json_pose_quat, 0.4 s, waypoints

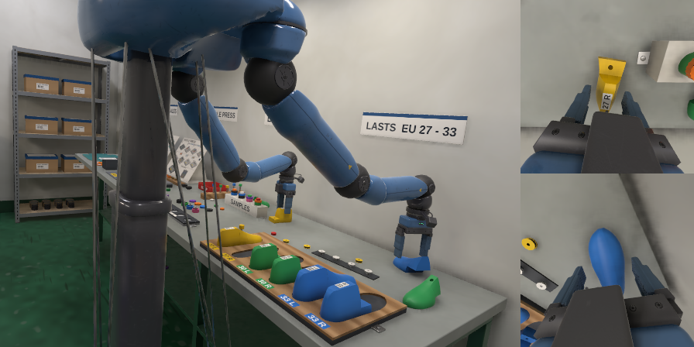R 683 -265 55, 0 0 -100, 92 -39 0, 86. L 623 314 58, 0 0 -100, 19 98 0, 58. Base. Camera -384 -830 436, 59 79 -15, 80 -59 9
{"right": {"position": [0.683, -0.265, 0.055], "rotation": [0.001, 0.833, 0.554, 0.000], "gripper": 0.086}, "left": {"position": [0.623, 0.314, 0.058], "rotation": [0.000, 0.094, 0.996, -0.001], "gripper": 0.058}, "base": [0.000, 0.000, 0.000]}

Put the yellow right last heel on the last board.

{"right": {"position": [0.682, -0.265, 0.017], "rotation": [0.002, 0.833, 0.554, 0.001]}, "left": {"position": [0.623, 0.314, 0.018], "rotation": [0.002, 0.094, 0.996, 0.000]}}
